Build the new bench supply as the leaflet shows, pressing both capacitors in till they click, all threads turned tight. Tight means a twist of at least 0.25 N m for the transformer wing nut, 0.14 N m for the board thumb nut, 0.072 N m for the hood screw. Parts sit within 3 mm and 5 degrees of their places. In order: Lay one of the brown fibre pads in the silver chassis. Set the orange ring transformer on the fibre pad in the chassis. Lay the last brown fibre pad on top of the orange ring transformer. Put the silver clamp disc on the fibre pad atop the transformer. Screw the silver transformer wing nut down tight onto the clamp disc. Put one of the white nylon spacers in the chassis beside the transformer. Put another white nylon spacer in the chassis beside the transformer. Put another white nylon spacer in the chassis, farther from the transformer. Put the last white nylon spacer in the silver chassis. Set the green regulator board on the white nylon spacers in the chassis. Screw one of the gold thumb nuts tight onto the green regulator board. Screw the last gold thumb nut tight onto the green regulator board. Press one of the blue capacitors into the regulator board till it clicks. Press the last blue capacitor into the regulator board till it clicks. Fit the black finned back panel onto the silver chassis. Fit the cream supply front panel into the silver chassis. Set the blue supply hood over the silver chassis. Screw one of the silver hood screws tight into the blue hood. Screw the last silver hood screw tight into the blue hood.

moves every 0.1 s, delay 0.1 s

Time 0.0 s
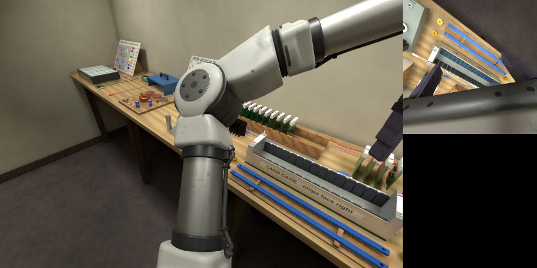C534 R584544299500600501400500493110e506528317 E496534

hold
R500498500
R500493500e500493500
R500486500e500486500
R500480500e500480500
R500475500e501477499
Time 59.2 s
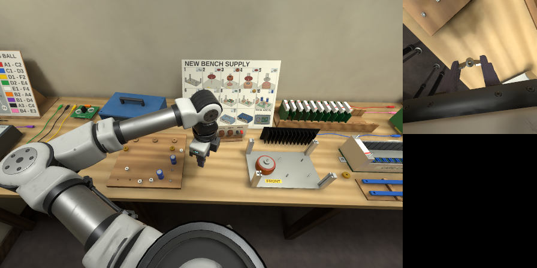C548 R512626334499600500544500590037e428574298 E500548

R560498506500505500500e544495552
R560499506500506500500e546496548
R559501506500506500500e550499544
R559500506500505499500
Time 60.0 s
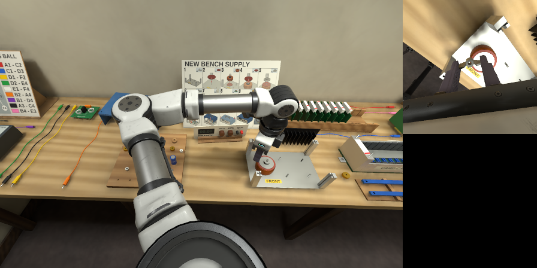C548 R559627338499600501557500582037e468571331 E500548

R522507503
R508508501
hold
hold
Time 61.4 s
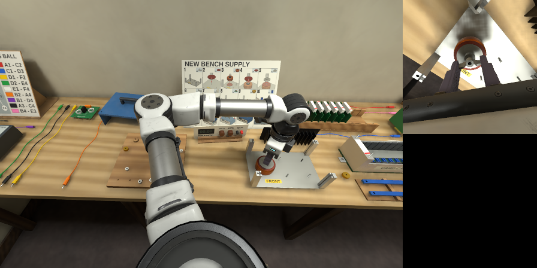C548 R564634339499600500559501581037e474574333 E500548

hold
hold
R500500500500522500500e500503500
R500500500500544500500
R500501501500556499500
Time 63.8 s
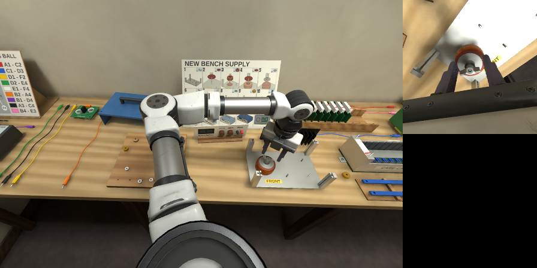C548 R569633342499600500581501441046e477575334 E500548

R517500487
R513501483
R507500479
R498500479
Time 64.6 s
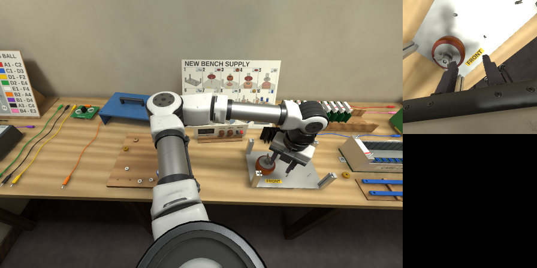C548 R569633330500600501580501441046e478575334 E500548

R484501514
R491501520
R500500523
R510500519
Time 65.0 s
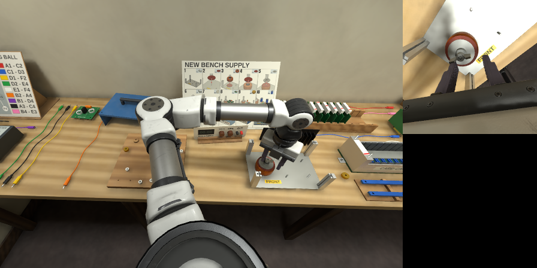C548 R565634335500600500581500441046e474577333 E500548

R518500513
R522501503
R521500494
R516500485
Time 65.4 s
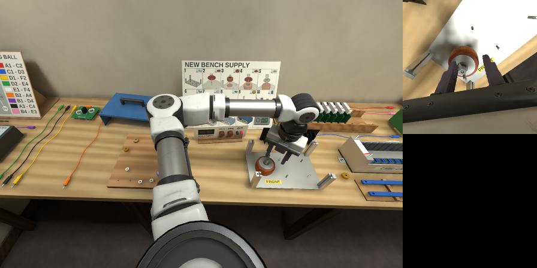C548 R572634339499600500581501441047e480576335 E500548

R509500479
R499500478
R489500481
R482500488
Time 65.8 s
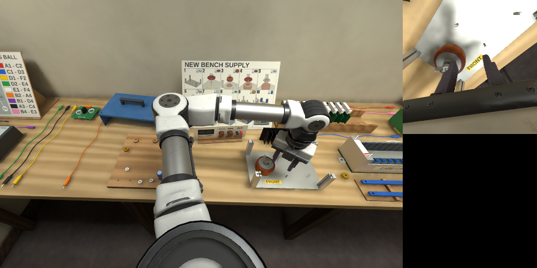C548 R574634332499600501580501441046e484576336 E500548

R479500496
R480500507
R484500515
R491500520
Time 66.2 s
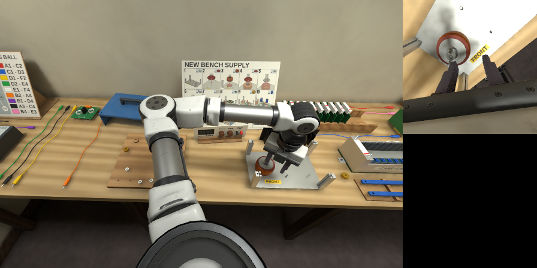C548 R567634331500600500580500440045e476576334 E500548

R500500523
R511500519
R518500513
R521500503
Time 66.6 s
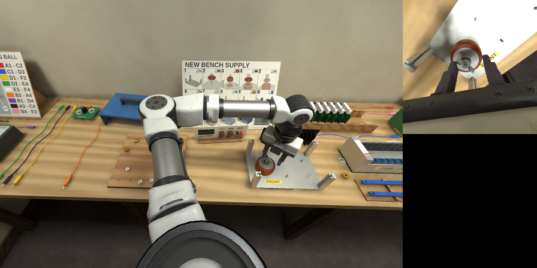C548 R568634339499600500581500441046e476576334 E500548

R520500494e521503505
R515500485
R509500479
R499500478
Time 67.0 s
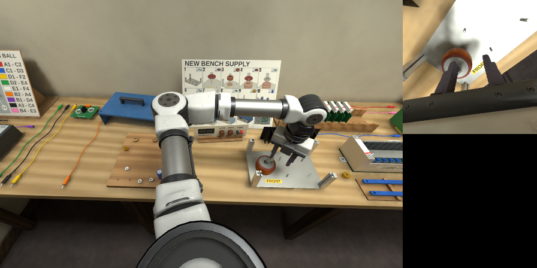C548 R575633336499600500580501441046e483575335 E500548

R489500481
R481500488
R478500497
R480500508
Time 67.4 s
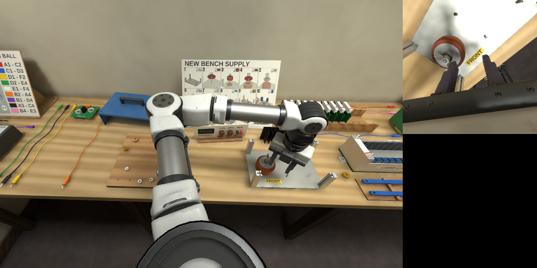C548 R570633330500600501580501441046e480575335 E500548

R485501515
R492501520
R501501522
R511500519
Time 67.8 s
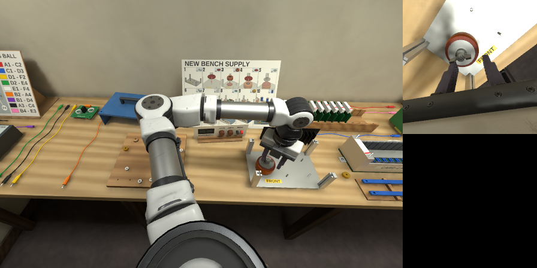C548 R565633335500600500581500441046e474575333 E500548

R518500513
R521500503
R521500493
R515500485
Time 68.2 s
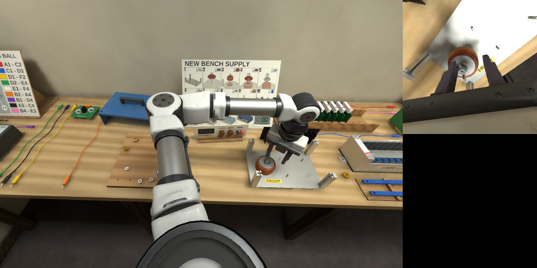C548 R573633339499600500581501441047e482574335 E500548

R509500479
R498500478
R489500481e489504499
R481500488
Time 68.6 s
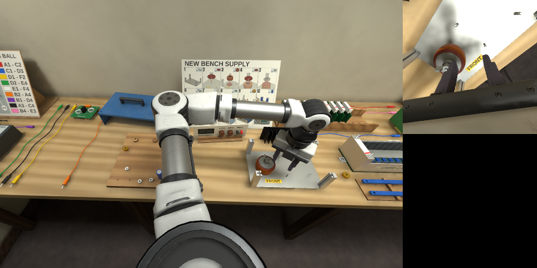C548 R574634332499600501580501441046e484574336 E500548

R479500497
R480500508
R483500515
R485501518
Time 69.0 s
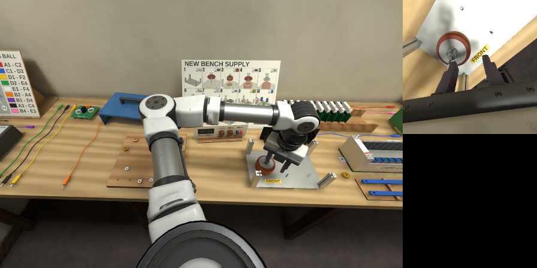C548 R567634331500600500580500440045e476575334 E500548

R488501518
R497502514
R503503511
R505503506
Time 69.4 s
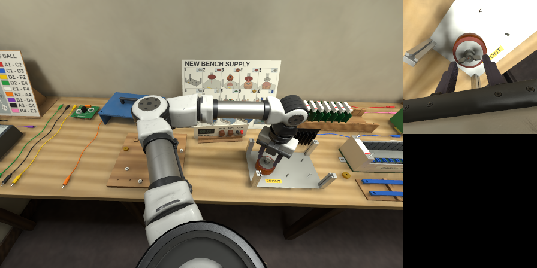C548 R564634338500600500581500441046e472575332 E500548

hold
hold
hold
R500501500
R500502500500500500481
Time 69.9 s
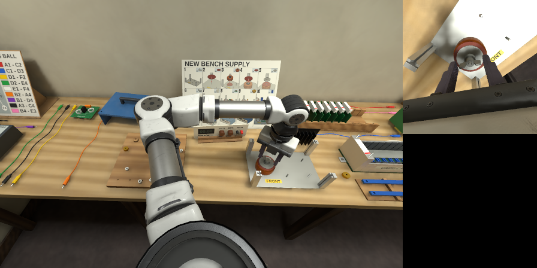C548 R564635339499600500581501441046e474576333 E500548

hold
hold
hold
hold
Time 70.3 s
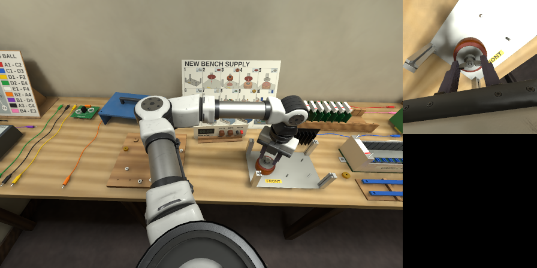C548 R564635339499600500581501441038e474576333 E500548

hold
R500501500500504500500
R500501500500521500500
R500501500500541500500
R500500500500553500500
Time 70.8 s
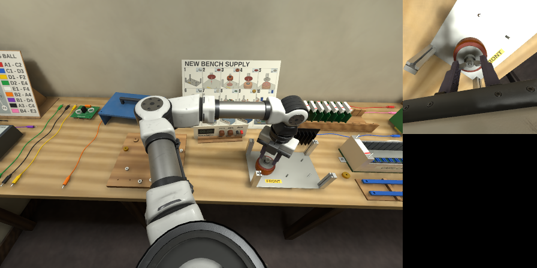C548 R564635339500600500574501433037e474576333 E500548

R500500500500555500500
R500500500500555500500e499502500
R500500500500555500500
R500500500500556500500
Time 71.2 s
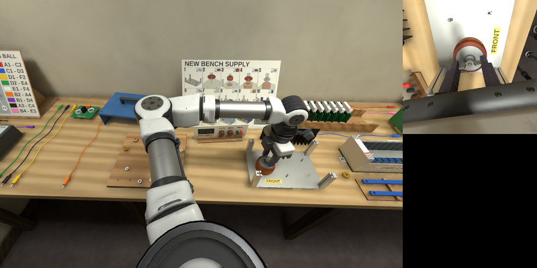C548 R564635339499600500499500400037e474576333 E500548

R500500500500556500500
R500500500500556500500
R500500500500552500500
R500500501500535500500
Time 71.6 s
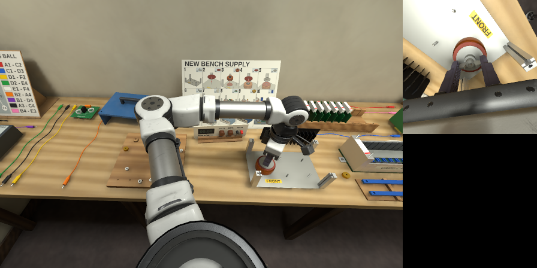C548 R564635339499600500430500428037e474575333 E500548

hold
hold
hold
R501500500500510500500
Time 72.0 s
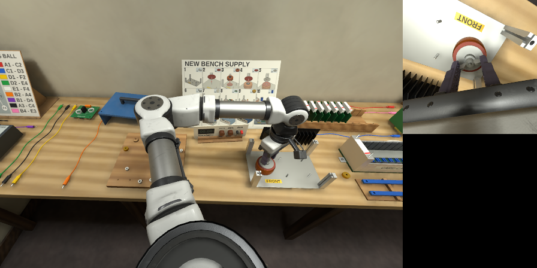C548 R564635339499600500417500444037e474575333 E500548

R501500500500517500500
R500500500500514500500e500505501
R500500501500506500500
hold
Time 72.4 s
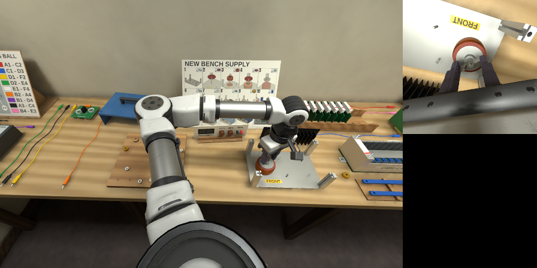C548 R564635339499600500409499458036e474576333 E500548

hold
R501500500500509500500
R501500500500516500500
R501500500500514499500
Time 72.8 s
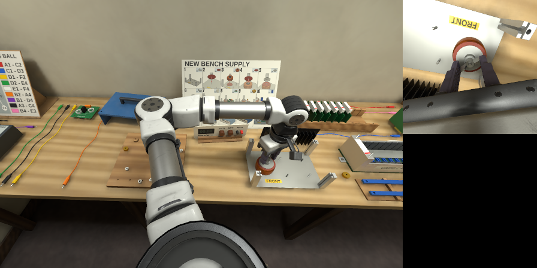C548 R564635339499600500406499466035e474576333 E500548

hold
R500500501500500500490
hold
hold
R501500500500499500500
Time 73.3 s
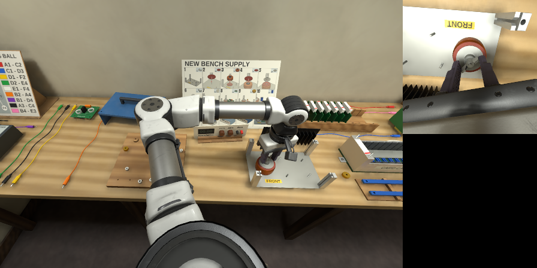C548 R564635339499600500403499475034e474576333 E500548

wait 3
R500500501500511500500
R500500501500522500500
R501500500500528500500
R499501498500527500500
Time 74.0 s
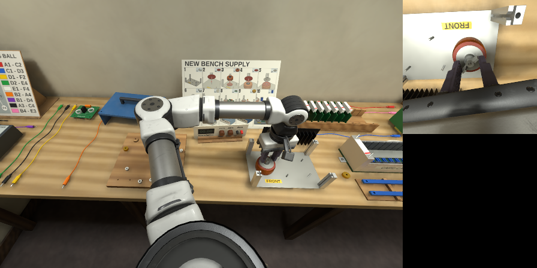C548 R565635339500600501401500490026e474576333 E500548

R499500499500518500500
hold
hold
R500500500500517500500
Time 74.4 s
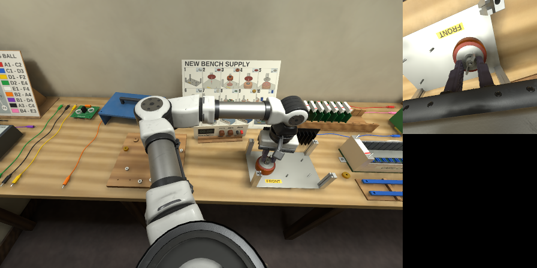C548 R564635339500600500401500516024e474576333 E500548

R500500500500534500500
R500500500500543500500
R500500500500543500500
R500500500500543500500
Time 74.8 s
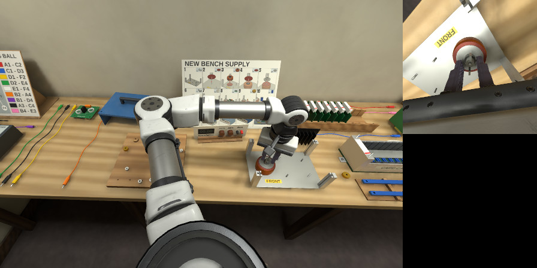C548 R564635339500600500414500550024e474576333 E500548

R500500500500540500500
R500500500500527500500
hold
hold
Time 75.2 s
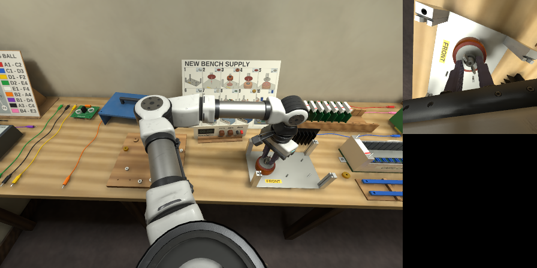C548 R564635339500600500452500588024e474575333 E500548

R500500500500500500476
hold
hold
hold
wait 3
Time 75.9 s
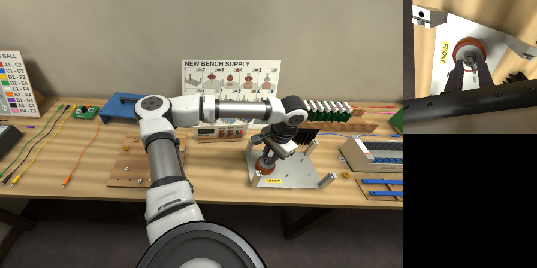C548 R564635339500600500452500588016e474575333 E500548

hold
R500500500500501500500
R500500500500506500500
R500500500500513500500
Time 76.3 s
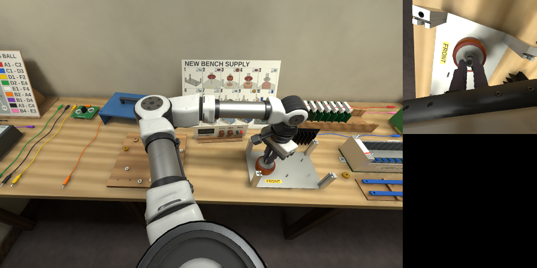C548 R564635339500600500453500588013e474575333 E500548

R500500500500517500500
R500500500500517500500
R500500500501512500500
hold
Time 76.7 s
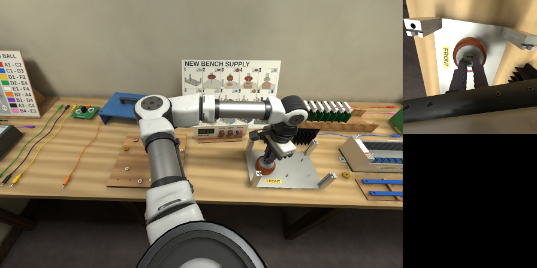C548 R564635339500600500471500596013e474575333 E500548

hold
R500500500500501500512
hold
hold
hold
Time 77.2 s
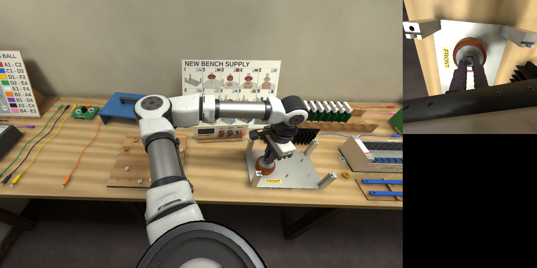C548 R564635339500600500473500596017e473575333 E500548

hold
hold
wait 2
R500490500
R498480501500499500500
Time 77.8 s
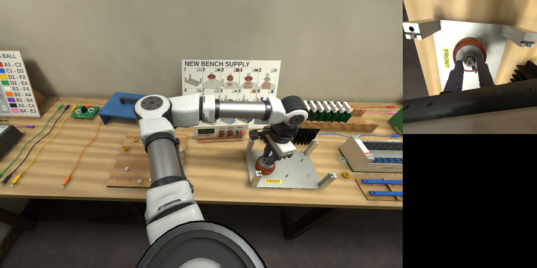C548 R564634339500600500474500597025e474575333 E500548

R485477504500493500500e487493495
R471482507500486500500e472495489
R459489510500482500500
R453496511500481500497
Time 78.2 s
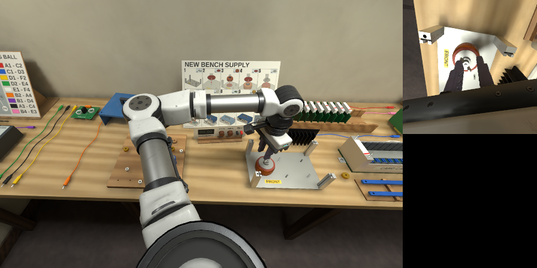C548 R557627341500600500462499593025e468573331 E500548

R450499512500481500500
R450502511500481500500
R450503511500481500500
R450504512500481501500
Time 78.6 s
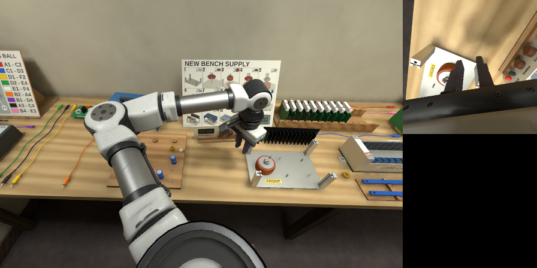C548 R537627346500600501439500579022e451572321 E500548

R450505512500482501500
R450506512500482501500
R450507511500481500500
R451508511500481500500
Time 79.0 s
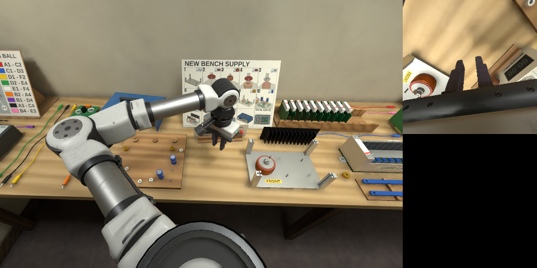C548 R517629350499600500421499561022e438572310 E500548

R451509512500481500500e479508473
R451510512500481500500
R452511512500481500500
R454512511500482501500
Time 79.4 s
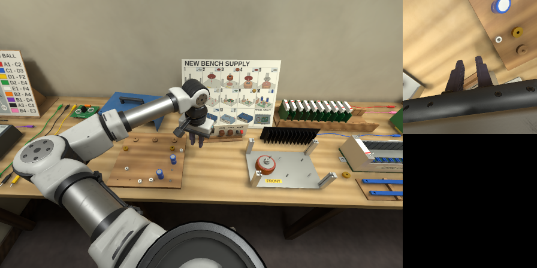C548 R497632355500600500407500538022e428575298 E500548

R463514508500482501500
R474515506500482500500
R487513503500488500500
R495509501
